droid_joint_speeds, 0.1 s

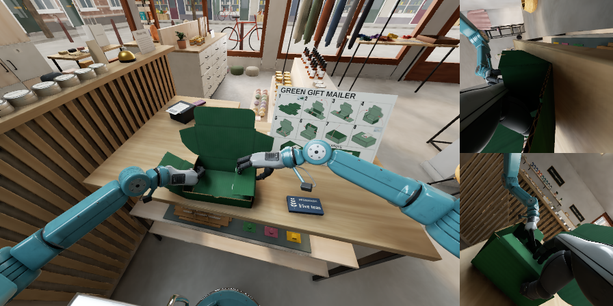R joints 70 36 -74 95 105 -40 -52, 498 -12 895, 12 37 -92, 3 93 38, 53, tips 15 13 124, 21 81 125, 4 80 125. L joints 17 46 -25 115 63 -35 -89, 518 191 855, 84 -6 -54, 8 100 1, 0, tips 14 -38 123, 17 -50 124, 4 -51 124. Torso joints 269. Base. Head 8 45. Camera 163 11 1327, 70 10 -71, 14 -99 0

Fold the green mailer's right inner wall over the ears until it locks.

[0.19, 0.04, -0.29, 0.14, -0.31, 0.16, 0.30, 0.49, 0.000, 0.000, 0.000, 0.000, -0.025, 0.000, 0.000, -0.025, 0.000, 0.00, 0.00, 0.00, -0.01, 0.01, 0.01, -0.01, 1.00, 0.000, 0.000, 0.000, 0.000, 0.000, 0.000, 0.000, 0.000, 0.000, 0.001, 0.000, 0.000, 0.00, 0.00, 0.00]
